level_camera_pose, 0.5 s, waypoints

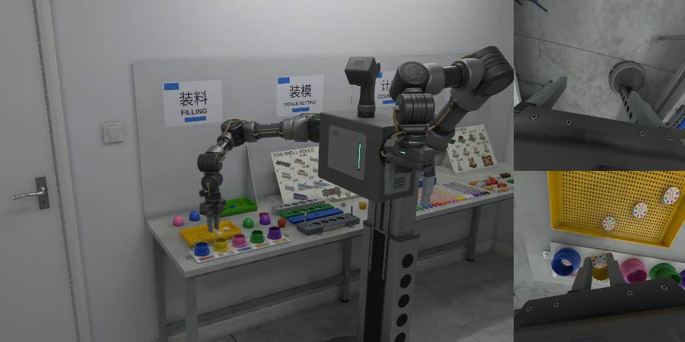R -185 774 1794, 0 100 0, 64 0 77, 25. L 366 373 1074, 0 100 0, -46 0 89, 110. Base. Camera 1660, 0 28 96, 100 0 0
R454693698500600500564500577025 L592593519500600500454500589110 B500500500

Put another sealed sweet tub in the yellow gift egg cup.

R462700689500600500567500574023
